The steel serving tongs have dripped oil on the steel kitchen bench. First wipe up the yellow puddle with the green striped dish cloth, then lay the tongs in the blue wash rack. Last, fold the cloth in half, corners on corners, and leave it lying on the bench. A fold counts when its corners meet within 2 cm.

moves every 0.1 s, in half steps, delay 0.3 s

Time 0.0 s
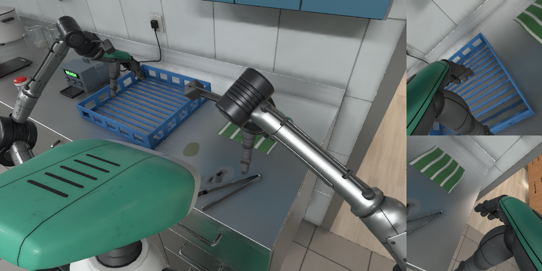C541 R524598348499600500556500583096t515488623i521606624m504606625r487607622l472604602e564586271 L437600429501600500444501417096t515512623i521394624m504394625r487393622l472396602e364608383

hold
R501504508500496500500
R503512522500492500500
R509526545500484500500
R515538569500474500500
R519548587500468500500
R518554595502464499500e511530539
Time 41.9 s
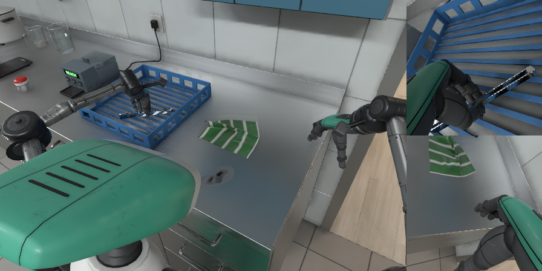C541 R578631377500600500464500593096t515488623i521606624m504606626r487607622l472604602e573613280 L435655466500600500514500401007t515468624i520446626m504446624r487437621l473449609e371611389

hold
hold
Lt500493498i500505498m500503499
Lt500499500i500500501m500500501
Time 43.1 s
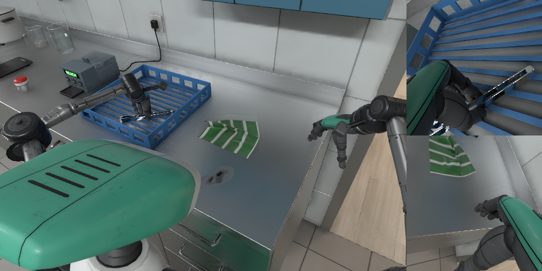C541 R578631377500600500464500593096t515488623i521606624m504606626r487607622l472604602e573613280 L435657466500600500514500401024t515477625i520439627m504439624r487430621l473441610e371612389

Lt500507500i501489500m500491501r500497500l500494499
Lt500501501i501503503m500496501r500501500
Lt500498500i500507502m500499500r500502500l500499500
Lt500497501m500501500r500502500
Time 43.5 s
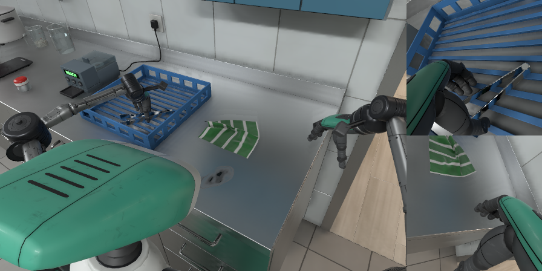C541 R578631377500600500464500593096t515488623i521606624m504606626r487607622l472604602e573613280 L436657466500600499514499401057t515491624i521416623m504422625r487420622l473421609e371612389

Lt500494501
Lt500493500i500502500m500502499
L499502498500500500500t500487499i500505500m500503499
Lt501482497i500509499m500505499
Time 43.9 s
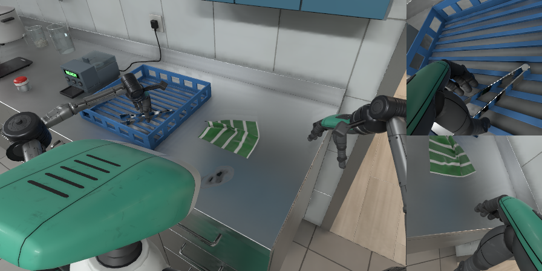C541 R578631377500600500464500593096t515488623i521606624m504606626r487607622l472604602e573613280 L436656466500600500514500401050t515487625i521421625m504423626r487422622l473420609e371612389

Lt500501500i500502500m500499500
hold
Lt499511501i500496501m500496501
L500502500t500505500
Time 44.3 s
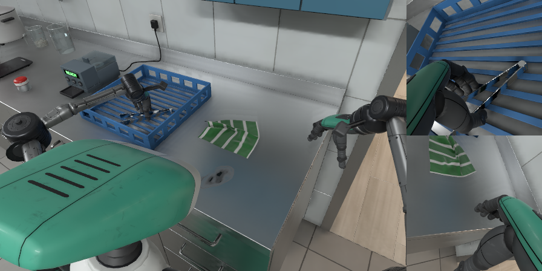C541 R578631377500600500464500593096t515488623i521606624m504606626r487607622l472604602e573613280 L436656466500600500515500401036t516477624i521426625m504425625r487422622l473420609e370612389

Li500496501m500499500
R493500504500498500500 L500498500
R479504513500496500500 L500492500
R457508527500490500500 L501476502t500499500i500497500
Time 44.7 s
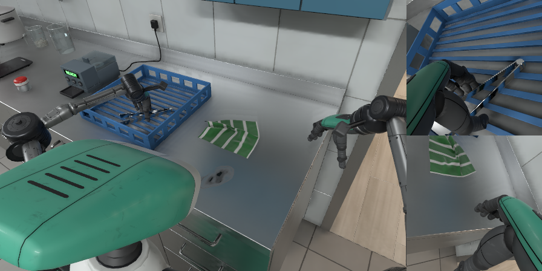C541 R578631377500600500464500593096t515488623i521606624m504606626r487607622l472604602e573613280 L436656466500600500514500401046t515484624i521424625m504422625r487422622l473420609e370612389

R434512542500486500500 L500456500i500501500
R417514554500482500500 L499436498
R408516559500478500500e483498554 L499424498500504500500
R404516560503478501500e480498560 L503426497500510500500
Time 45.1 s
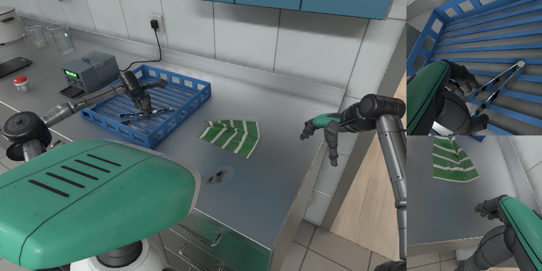C541 R567633384500600500456500590096t515488623i521606624m504606626r487607622l472604602e572614285 L436650466500600500514500401047t515484624i521421626m504422625r487422622l473420609e371611389

R404518560503478501500e474500561 L506440492500518500500e499482492
R404518560501478502500e469502565 L510454486500528500500
R405516562501480502500e462500570 L511466482500534500500
R405518562502480499500e458504569 L511476482500536500500
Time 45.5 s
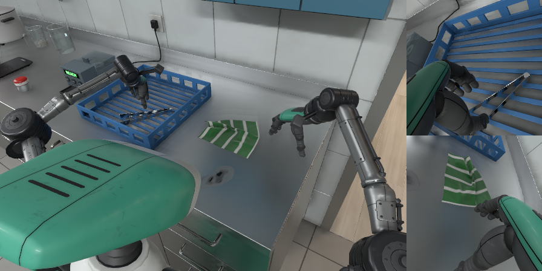C541 R550636395500600500444500583096t515488623i521606624m504606626r487607622l472604602e568614297 L436637465500600500508500400046t515483624i521422626m504422625r487422622l473420609e372607388

R404518560502478499500e452504569 L511478482500536500500
R408520559503478501500e446506571 L511478482500536500500
R414524557503480501500e442508566 L511476482499536498500
R421532552502484499500e442512558 L509480484499530498500
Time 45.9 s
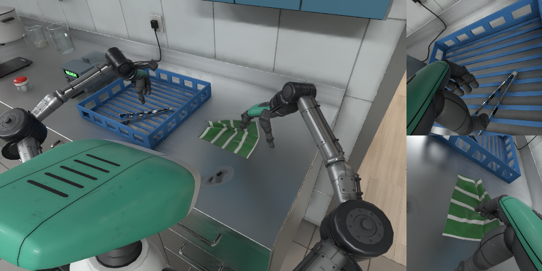C541 R527640410499600500430499572096t515488623i521606624m504606626r487607622l472604602e559614312 L439631461500600500479500402046t515483624i521422626m504422625r487422622l473420609e369607387

R429538545500486500500e443514551 L505486490500520500500
R445536536500490500500 L502492495500512500500
R464528525502494499500
R481514513503496501500 L501498497
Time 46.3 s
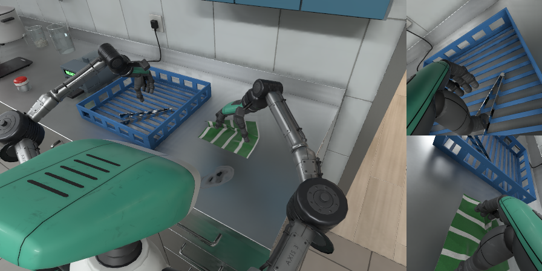C541 R511647420499600500422499563096t515488623i521606624m504606626r487607622l472604602e546616325 L441627458500600501461501408046t515483624i521422626m504422625r487422622l473420609e368608386

R493504504
R498500501
hold
hold
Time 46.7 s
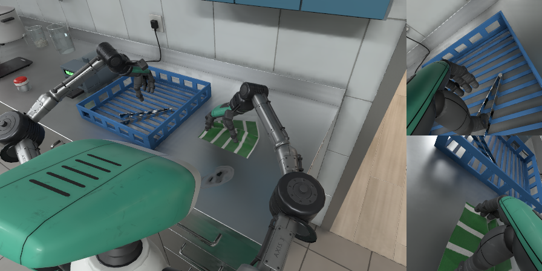C541 R508650423498600501421498561096t515488623i521606624m504606626r487607622l472604602e542618329 L441627458500600500460500408046t515483624i521422626m504422625r487422622l473420609e368608386

hold
R500508500
R500518500
R503530501
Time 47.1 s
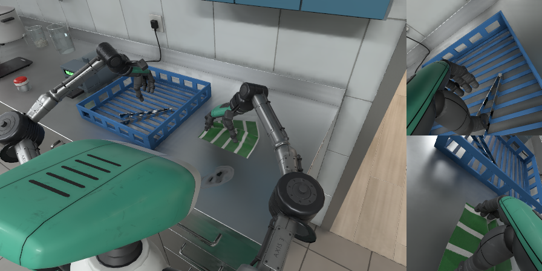C541 R508650423498600501421498561096t515488623i521606624m504606626r487607622l472604602e542618329 L441627458500600500460500408046t515483624i521422626m504422625r487422622l473420609e367608386

R503536501
R500532500
R497522499
R496512493
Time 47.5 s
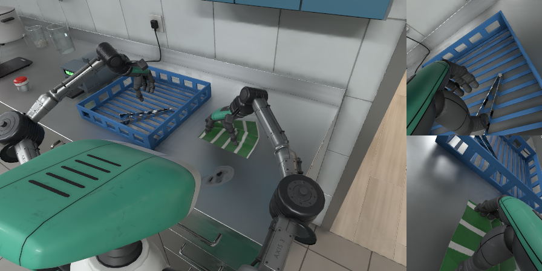C541 R508657423498600501421498561096t515488623i521606624m504606626r487607622l472604602e542621329 L441627458500600500460500408046t515483624i521422626m504422625r487422622l473420609e368608386

R492504484
R484504472
R476504460e535494471
R472504448
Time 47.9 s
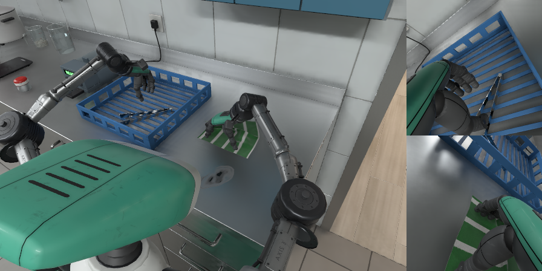C541 R507659422498600502421498561096t515487623i521606624m504607625r487607622l472604602e544623328 L441627458500600500460501408046t515483624i521422626m504422625r487422622l473420609e368608386

R470504443m501499500 L500498500
R468504443
R469504445
R469504445
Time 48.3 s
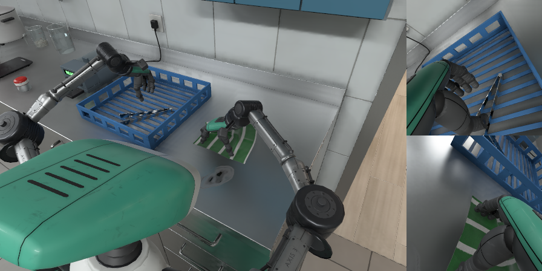C541 R502659412499600502421498561096t514487623i521606624m504607625r487607622l472604602e552622321 L441627458500600500460500408046t515483624i521422626m504422625r487422622l473420609e368608386

R469504445t502501501e523492473
R469504445
R472504448
R478504461497500499500t502502501m500499500
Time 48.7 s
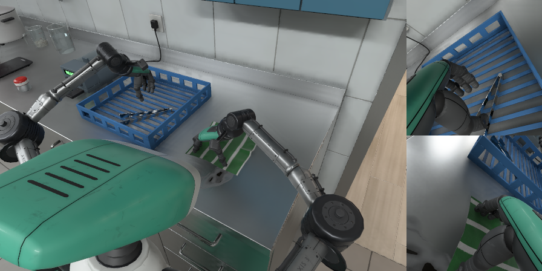C541 R494659400499600502421498561096t514487623i521606624m504607625r487607622l472604602e557621316 L441627458500600500460500408046t515483624i521422626m504422625r487422622l473420609e368608386

R485504475
R492504488
Rt502501501
hold
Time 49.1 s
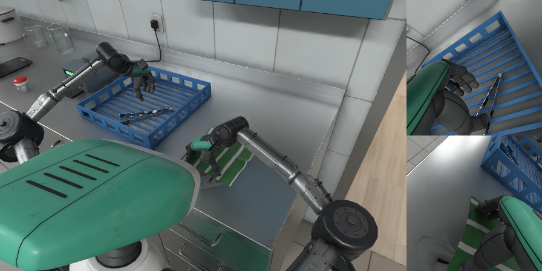C541 R491659393499600502421498561096t515488623i521606624m504607625r487607622l472604602e560620312 L441627458500600500460500408046t515483624i521422626m504422625r487422622l473420609e368608386

Rm501498501
hold
Rt502500500
R501504497
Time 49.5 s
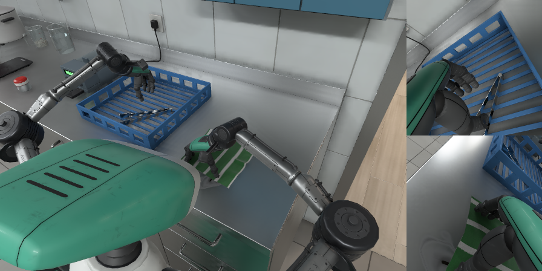C541 R490659393499600501421498561096t515488623i521606624m504607625r487607622l472604602e560620312 L441627458500600500460500408046t515483624i521422626m504422625r487422622l473420609e368608386

Rt501500500
hold
hold
hold
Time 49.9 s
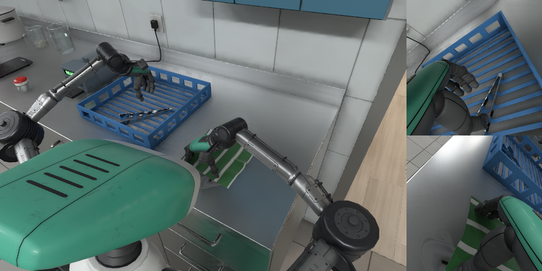C541 R490658393499600501421498561096t516488623i521606624m504607625r487607622l472604602e560620312 L441627458500600500460500408046t515483624i521422626m504422625r487422622l473420609e368608386

hold
Rt500500499
Rm500498501
hold
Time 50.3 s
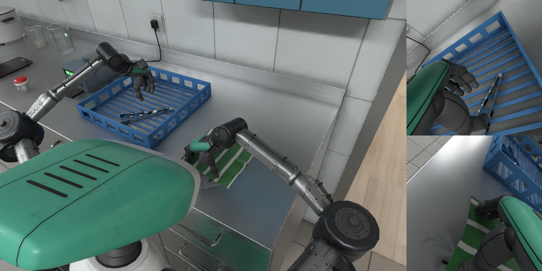C541 R490658393499600501421498561096t516488623i521606624m504607625r487607622l472604602e560620312 L441627458500600500460500408046t515483624i521422626m504422625r487422622l473420609e368608386

Rt500501500
Rt500500501m501497501
Rt499499501
hold
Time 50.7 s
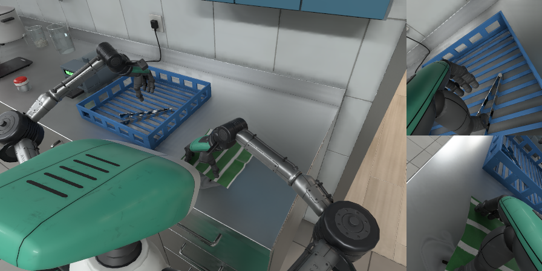C541 R490659393499600502421498561096t516489622i521606624m504607625r487607622l472604602e560620312 L441627458500600500460500408046t515483624i521422626m504422625r487422622l473420609e368608386

hold
R500494500
R500484500
R504470501500504500500
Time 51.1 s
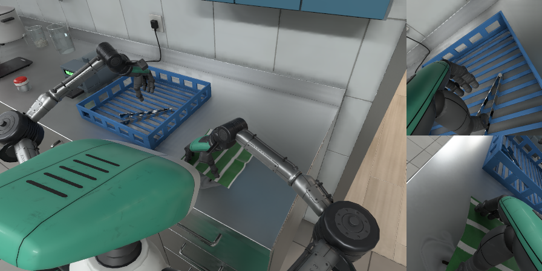C541 R490658393499600501421498561096t515488623i521606624m504606625r487607622l472604602e560620312 L441627458500600500460500408046t515483624i521422626m504422625r487422622l473420609e368608386

R508462499498512501500m499501499
R517466501497522503500m499502499e506474487
R522474503497528503500
R527480504497534503500
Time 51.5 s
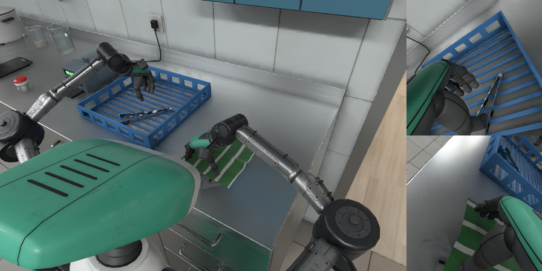C541 R491653393499600501423498564096t515488623i521606624m505604626r487607622l472604602e560618312 L441627458500600500460500408046t515483624i521422626m504422625r487422622l473420609e368608386

R528482503497536503500
R528484501498536505500
R528484503498536505500
R528482503497536503500
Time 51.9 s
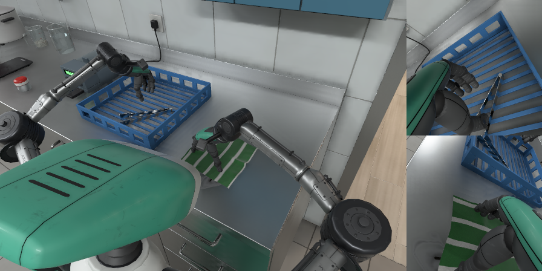C541 R497648394495600499443498582096t515488623i521606624m504606625r487607622l472604602e562613308 L441627458500600500460500408046t515483624i521422626m504422625r487422622l473420609e368608386

R528484503495536504500e503476484
R528484503495536504500e501472485
R528486503497536503500
R530488500499536504500
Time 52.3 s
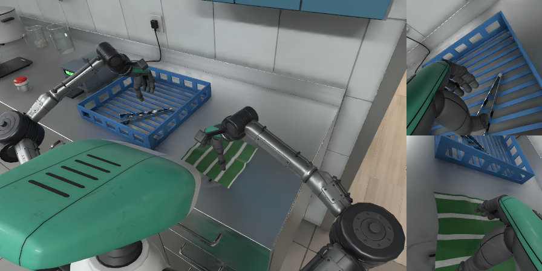C541 R502645394492600498463499593096t515488623i521606624m504606625r487607622l472604602e564610304 L441627458500600500460500408046t515483624i521422626m504422625r487422622l473420609e368608386

R529490499500536506500
R527492499500536506500
R527492499500536506500
R527494499502536506500
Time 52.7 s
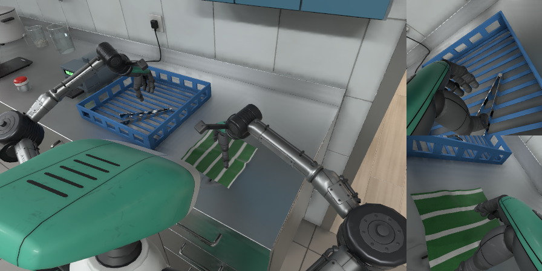C541 R509643395487599500492499600096t515488623i521606624m504606625r487607622l472604602e565606300 L441627458500600500460500408046t515483624i521422626m504422625r487422622l473420609e368608386

R527494497502536506500
R527494499502536506500e502488489
R527494499503536508500e498482488
R527494497501536508500e500484487
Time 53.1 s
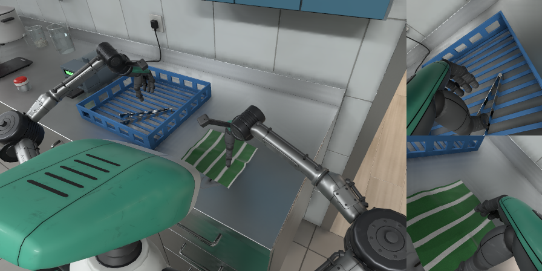C541 R514641395483598505518499598096t515488623i521606624m504606625r487607622l472604602e566605297 L441627458500600500460500408046t515483624i521422626m504422625r487422622l473420609e368608386

R527494497500536506500e501492491
R525492498502534506500
R525496498502532506500
R519496500501524504500
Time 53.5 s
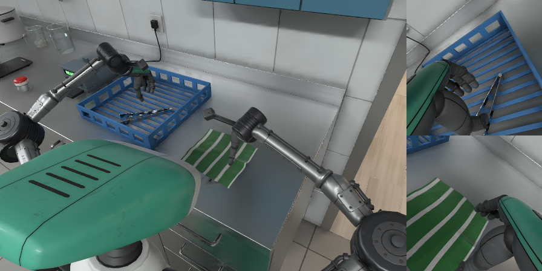C541 R520640395479597511543499590096t515488623i521606624m504606625r487607622l472604602e566602295 L441627458500600500460501408046t515483624i521422626m504422625r487422622l473420609e368608386

R513498500501516502500
R504498499498508501500
hold
R500498500500500500500
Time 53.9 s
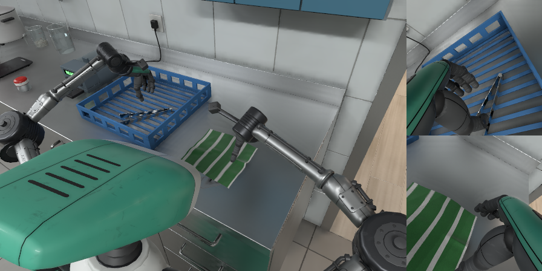C541 R524640395479597515557500582096t515488623i521606624m504606625r487607622l472604602e566601294 L441627458500600500460500408046t515483624i521422626m504422625r487422622l473420609e368608386

hold
hold
Ri499500500m500494500r500498500
Ri497500500m500467495r500480501l501492504
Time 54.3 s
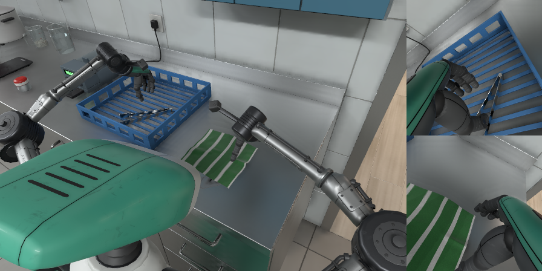C541 R524639395479597515558500582096t515488623i521606624m504606625r487607622l472604602e565601295 L441627458500600500460500408046t515483624i521422626m504422625r487422622l473420609e368608386

Ri495500500m501444473r501448487l503463506
Ri495500500m502448456r502437457l507439486
Rm501471460r502457447l506445457
Rm500493477r502485460l504473453
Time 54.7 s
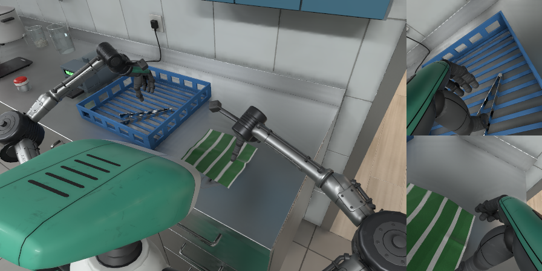C541 R524639395479597515557500582080t515488623i518605624m506560610r488569617l473580609e566601295 L441627458500600500460500408046t515483624i521422626m504422625r487422622l473420609e368608386

Rm501498493r501499486l501496471
Rm501500495r500500498l500501493
Rr500500497l501500497
Rm500500497
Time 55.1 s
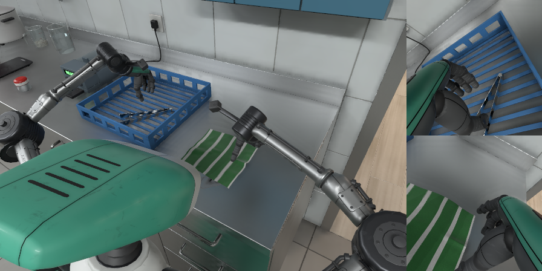C541 R524639395479597515557500582072t515488623i515605624m506544578r490540569l479539562e566601295 L441627458500600500460500408046t515483624i521422626m504422625r487422622l473420609e368608386

Rr500500498
Rr500500499
Lt500501501
Lt500505501i499494501m500508497r500504499
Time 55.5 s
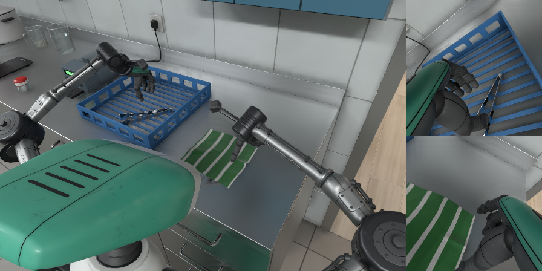C541 R524639395479597515557500582072t515488623i515605624m506544575r490540566l479539559e566601295 L441627458500600500460500408046t515484624i521422626m504422625r487422622l473420609e368608386

Lt500514502i497484501m500521484r501521490l501511498
Lt500521500i495479500m501531466r502535470l504529487
Lt500522498i495482498m502525459r502532453l506539466
Lt500516497i497487497m502513470r502517460l504528455
Lm501503483l501511465
Lm500500492l500501483
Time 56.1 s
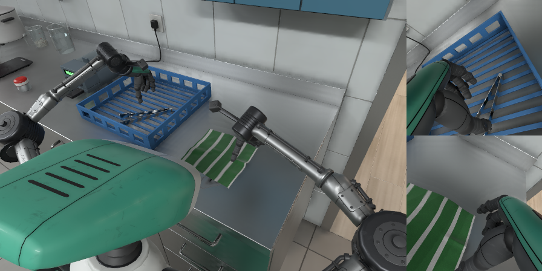C541 R524639395479597515557500582072t515488623i515605624m506544575r490540566l479539559e566601295 L441627458500600500460500408059t515500626i517404626m505450600r489451602l475442602e368608386

Lr500500495l501499495
Lr500499495
hold
hold
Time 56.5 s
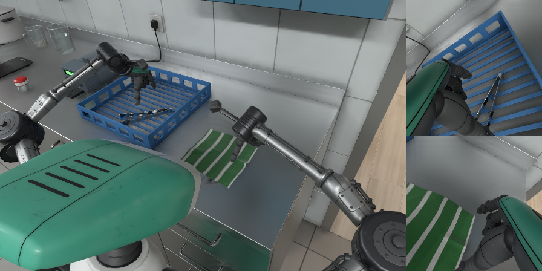C541 R524639395479597515557500582072t515488623i515605624m506544575r490540566l479539559e566601295 L441627458500600500460500408072t515512623i515395624m506456575r490461570l478461561e368608386

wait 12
Rt500505502i500490502 L509500490497502499500t500495501i500505501
Rt500510502i500484502 L525502479496506495500t500489501i500510501
Rt500511501i500484501 L545504464495512491500t500488501i500512501
Rt500512500i500489500 L560504452491516486500t500487500i500509499
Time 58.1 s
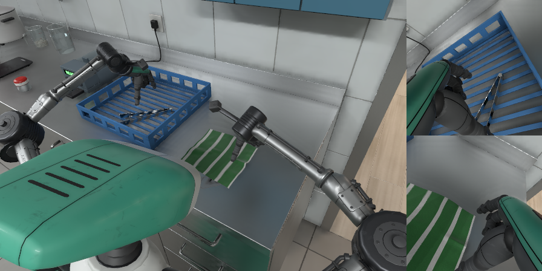C541 R524639395479597515557500582072t515488623i515605624m506544575r490540566l479539559e566601295 L441627458500600500460500408072t515513623i515395624m506456574r490460566l479461560e368608386

Rt500510500i500489500 L572504444490518484500t500487500i500509499
Rt500511500i500495500 L577506440490518482500t500487500i500512500
Rt500511500i500495500 L576506438490518482500t500494500i500506500l500500499e510494505
R500502500t500504500i500496500m500500499 L576508438490518484500e510494505
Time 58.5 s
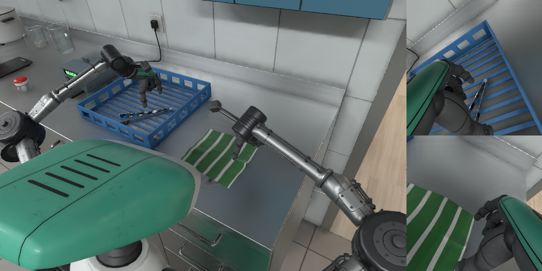C541 R524639395479597515557500582046t515503625i515585626m506544575r490540566l479539559e566601295 L453628448509599494450499413047t515495624i515411625m506456574r490460566l479461560e369608387

R498508501t501515499i501481498m500500497r500501498l500501498 L575514441494514487500i500501500e515492507
R498514501t500501500i500499500m500499500r500501500l500501500 L573526441494510489500t500493500i500508500m500500499r500500499e518492509
R497520503t501511499i501493499m500500499r500501499 L572536444t500499500i500502500m500501500r500500501e521496512
R498524505t499495500i499510501m500500502r500500501l500500501 L568544445t500496500i500504500r500500501e528492514
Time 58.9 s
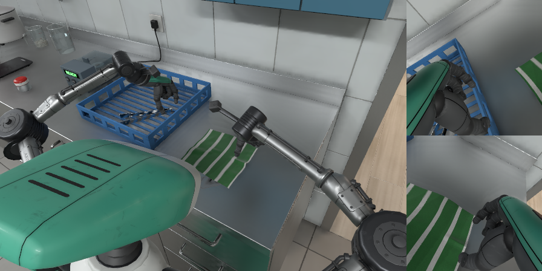C541 R523640395479597515557500582031t515513625i515576625m506544573r490540566l479539559e566601295 L470631435518597486440500420037t515489624i515417625m506456574r490460566l479461559e371607388

R498526505t500496500 L562548452t500501500i500498500m500500501l500500501
R498526505i499507500 L550550460
R497526503 L535552473
R497524503 L522550484
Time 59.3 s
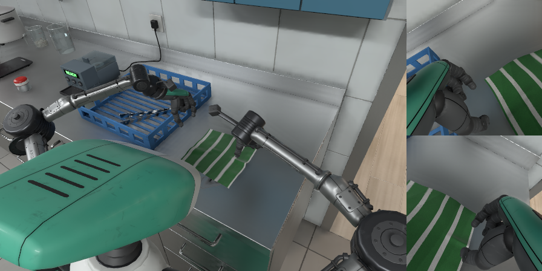C541 R523644396479597515557500582026t515518624i515575626m506543574r490540566l479540559e566603296 L483638425520597484438500421031t515486624i515422625m506457574r490460566l479461559e377605391

R497518503 L511538490
R499512503 L506524494
L501512497
hold
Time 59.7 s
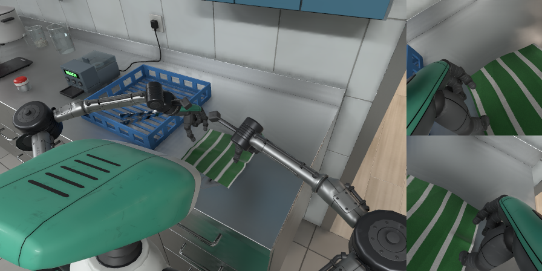C541 R523650397479597514557500582033t515514624i515580625m506543575r490540566l479539559e566605297 L490649420520597484438500421033t515486624i515421625m506456575r490460567l479461560e380607393

hold
hold
hold
hold
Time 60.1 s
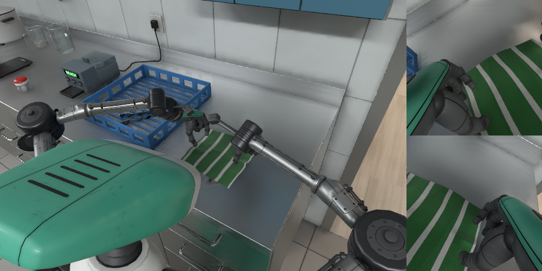C541 R523651397479597515557500582033t515514624i515580625m506543575r490540566l479539559e566605297 L490651420520597484438500421033t515486624i515421625m506456575r490460567l479461560e380607393

L500498500
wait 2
R499506498 L502504499
R499514498502502499500 L501512497
R501522497e501500497 L503522497501500497500
R501528497502502499500 L503528497
R499526498 L502528499502502499500
R499524498 L500524500
